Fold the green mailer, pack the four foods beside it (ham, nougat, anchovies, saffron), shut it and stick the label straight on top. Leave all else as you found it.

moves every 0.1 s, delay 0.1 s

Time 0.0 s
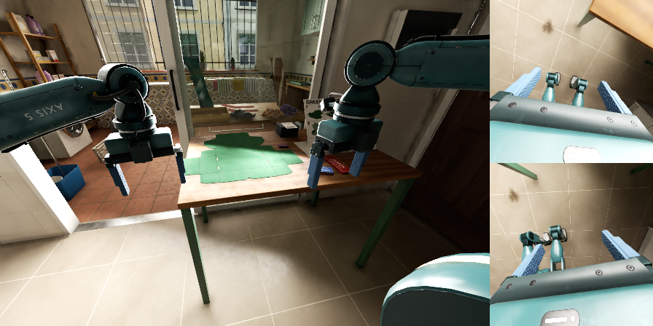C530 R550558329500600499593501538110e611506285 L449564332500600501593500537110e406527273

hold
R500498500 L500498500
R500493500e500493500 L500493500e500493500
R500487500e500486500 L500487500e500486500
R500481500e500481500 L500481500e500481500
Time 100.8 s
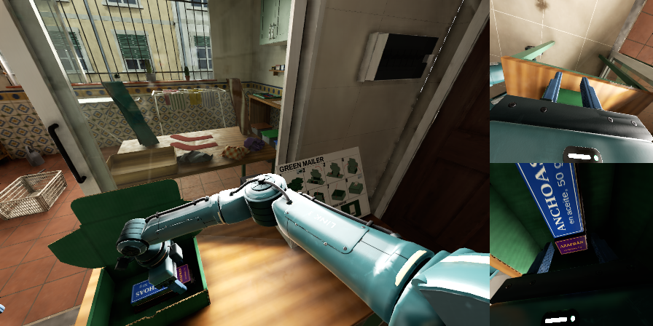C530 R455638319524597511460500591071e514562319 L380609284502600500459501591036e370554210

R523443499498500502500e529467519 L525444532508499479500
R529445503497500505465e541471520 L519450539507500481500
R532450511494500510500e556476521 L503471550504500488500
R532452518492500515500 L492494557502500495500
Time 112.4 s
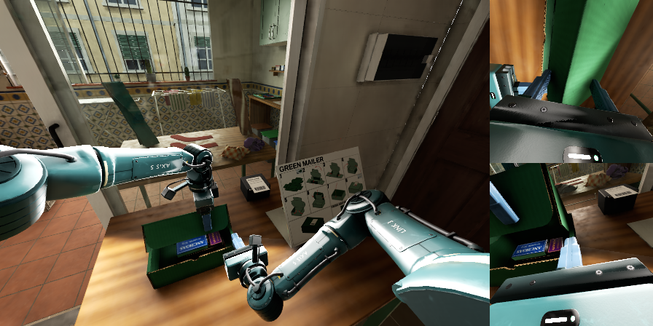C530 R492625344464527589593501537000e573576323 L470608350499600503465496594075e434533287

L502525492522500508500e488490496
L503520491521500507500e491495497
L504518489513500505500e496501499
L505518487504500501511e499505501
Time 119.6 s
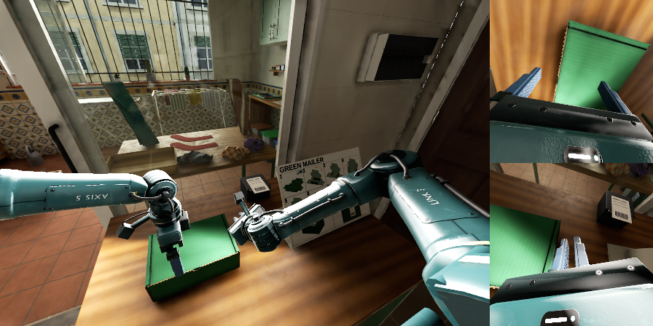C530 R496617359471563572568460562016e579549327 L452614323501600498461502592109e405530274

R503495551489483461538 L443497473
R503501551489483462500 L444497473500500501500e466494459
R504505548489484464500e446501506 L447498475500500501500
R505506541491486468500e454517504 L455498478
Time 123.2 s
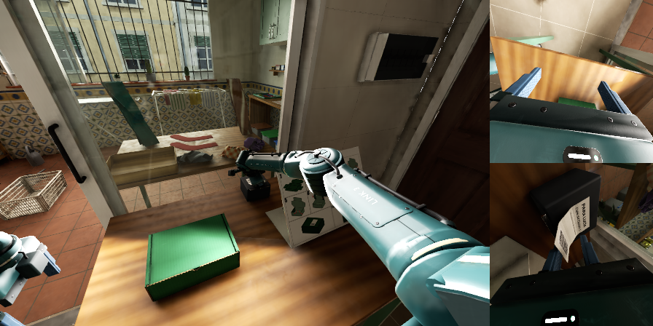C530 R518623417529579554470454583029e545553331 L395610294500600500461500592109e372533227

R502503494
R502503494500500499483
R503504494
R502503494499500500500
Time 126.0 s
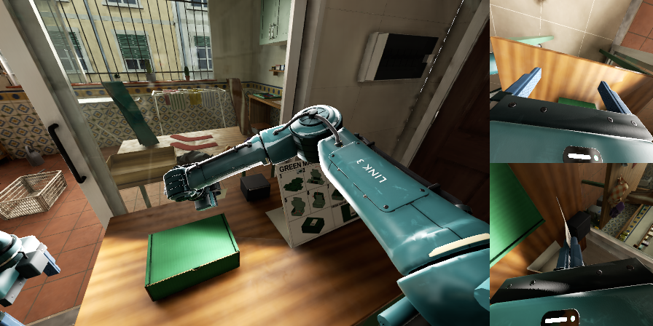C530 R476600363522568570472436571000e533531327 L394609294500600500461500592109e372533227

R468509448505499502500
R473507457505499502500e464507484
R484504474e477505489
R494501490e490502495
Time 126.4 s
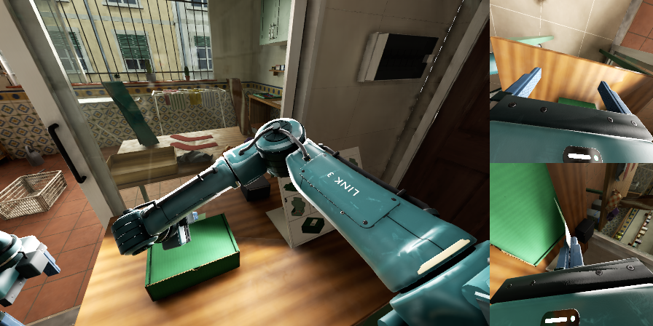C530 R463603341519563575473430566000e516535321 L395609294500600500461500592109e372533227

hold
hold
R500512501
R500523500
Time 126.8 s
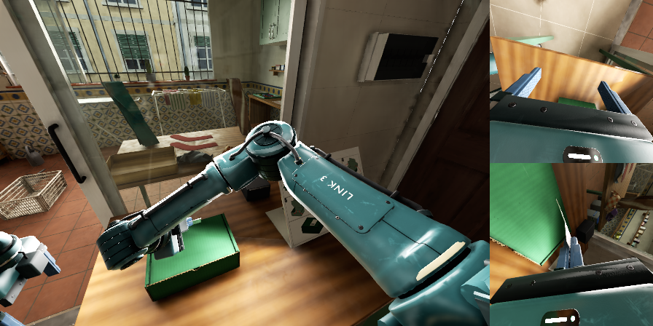C530 R461604339519562576473429565000e514536320 L394610294500600500461500592109e372533227

R502527494
R505525487
R506525485
R505526487
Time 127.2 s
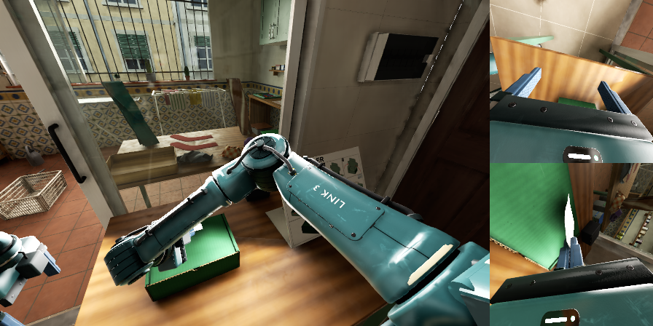C530 R462614336519563576473429565000e512542320 L395610294500600500461500592109e372533227

R503523492
R501517497497500499514
R500510503485500494500e504501503
R498504507471501488522e510496506
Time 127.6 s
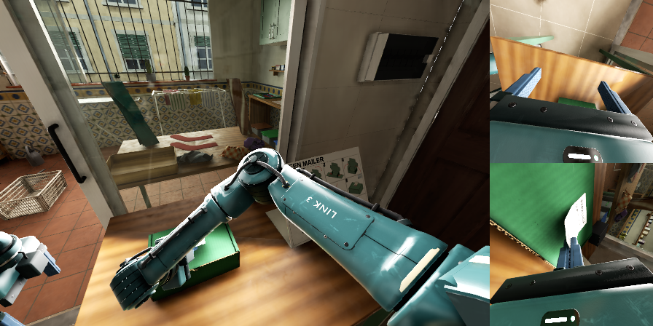C530 R463623332519564575472430566003e511549319 L395610294500600500461500592109e372533227

R497500509463501485500
R498502508461500485500
R499506505465500486500
R499508503470500488500
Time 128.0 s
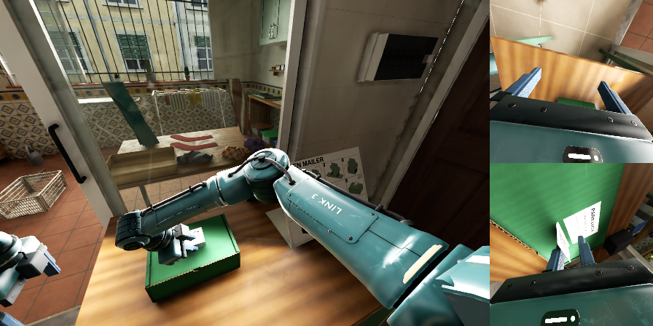C530 R462624335535586537463476590025e513550320 L394610294500600500461500592109e372533227

R499508500480499492500
R500506500490499496515
R501505497
R503505494499500500529
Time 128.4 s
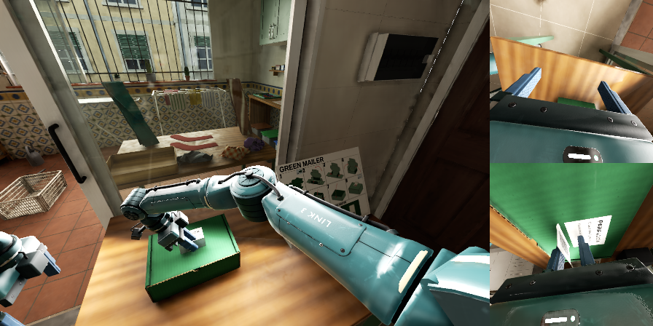C530 R462627336546588510462510592026e507556316 L394610294500600500461500592109e372533227

R503505494
R503505494500500501526
R503505494
R503505494500499500523
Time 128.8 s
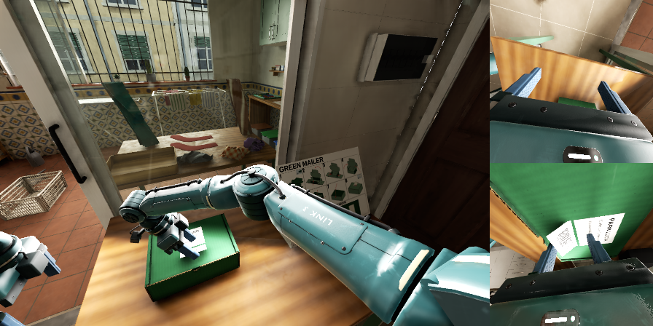C530 R463626333547588509462510592061e509556317 L394610295500600500461500592109e372533227

R504505493
R503505494
R502505496e501499501
R502505497498500500500
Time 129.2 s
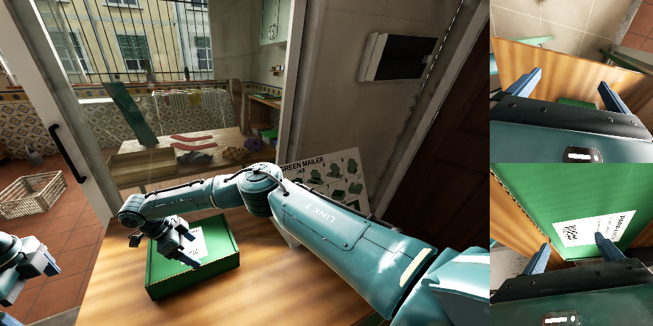C530 R464626330547588511462509592085e510555318 L394610294500600500461500592109e372533227

hold
hold
R501494498497500503495
R499487500496500509500
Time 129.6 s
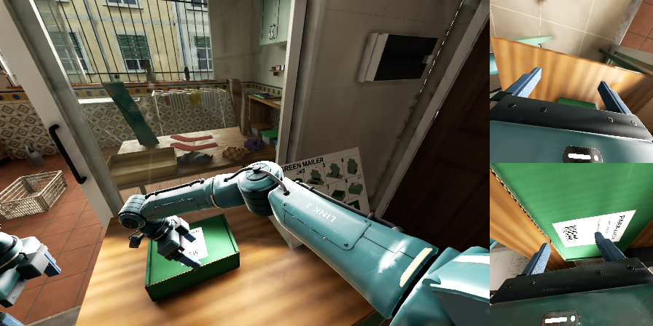C530 R464626330546588511462509592085e511555319 L394610294500600500461500592109e372533227

R490490516494501528500
R482500529492502543500
R487508524494502532500
R495514509498500513500e518508505
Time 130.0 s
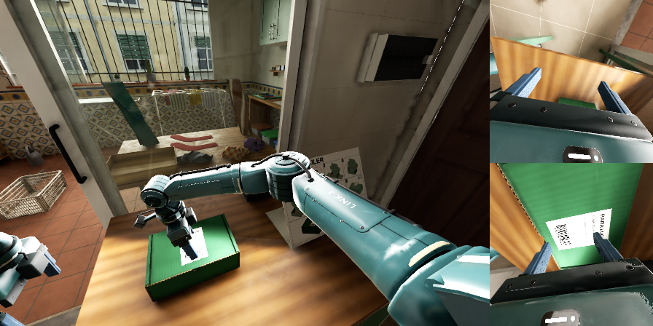C530 R460623335512599502462503592080e528554327 L394610294500600500461500592109e372533227

R497516500501499503500
R500514501502500501500
R501509501
hold
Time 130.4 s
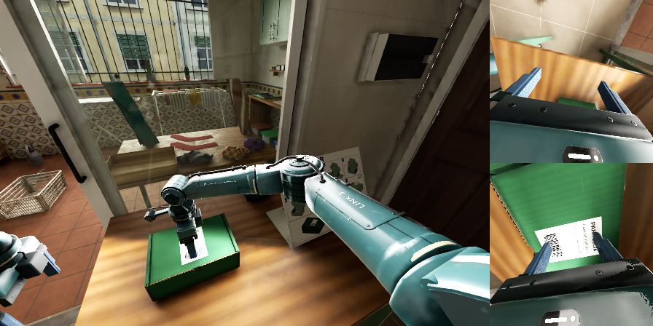C530 R459627338499600501461498592080e532556328 L394609294500600500461500592109e372533227

hold
hold
R503487499
R506466496
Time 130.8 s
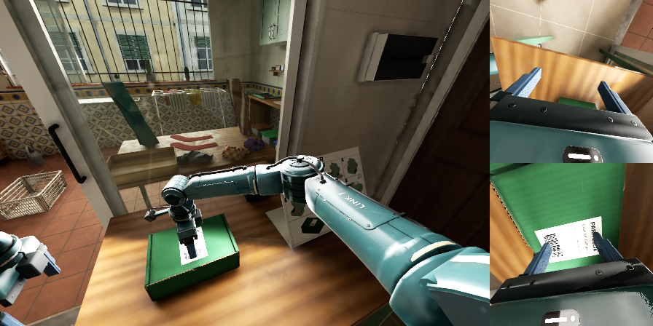C530 R459628338499600501462498592080e532556328 L394609294500600500461500592109e372533227

R512455488504500501500
R520459479507500503530e527473507
R525466474509500504500e531473505
R528470472510500504500
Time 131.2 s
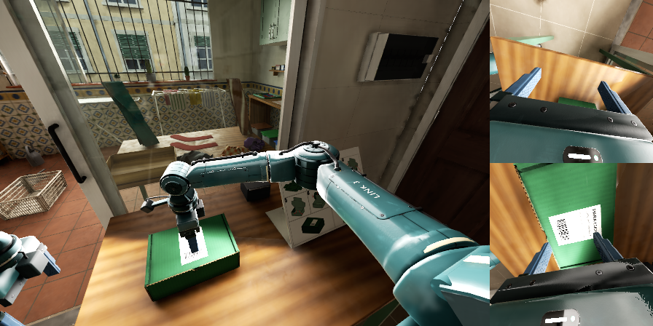C530 R464612333497600507462493592083e540547330 L395610294500600500461500592109e372533227

R529473470511500504500
R527473472510500504500
R518484482506500502500
hold
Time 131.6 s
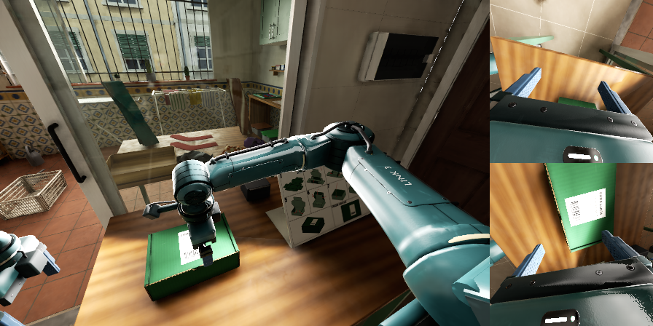C530 R476599321491597522463476590110e552538331 L394609294500600500461500592109e372533227

R500500500
hold
hold
hold
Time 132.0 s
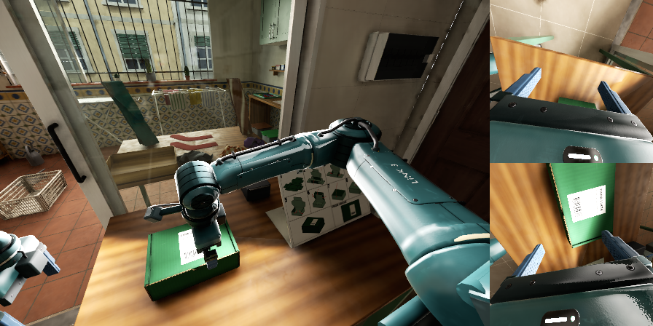C530 R477598319490597524463474589110e553537331 L395609294500600500461500592109e372533227

hold
hold
hold
hold
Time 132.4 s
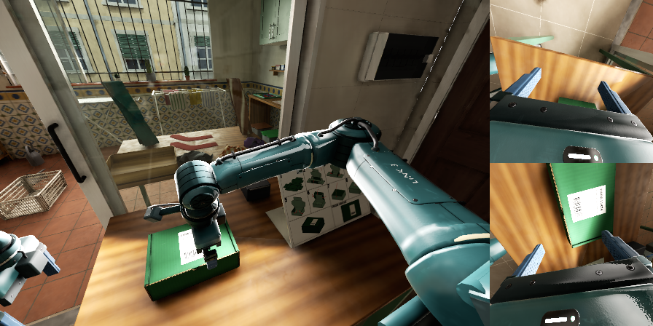C530 R477598319491597524463474589110e553537331 L395609294500600500461500592109e372533227

hold
hold
hold
hold
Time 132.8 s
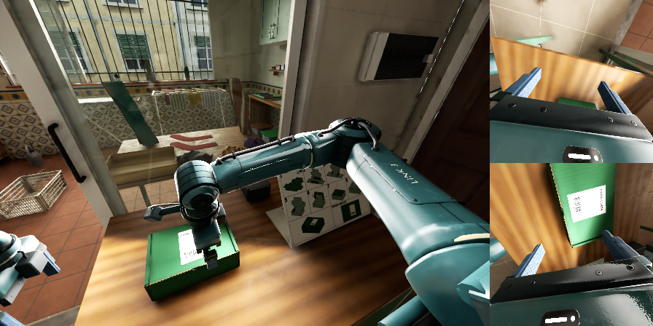C530 R477598319491597524463474589110e553537331 L394609294500600500461500592109e372533227

done
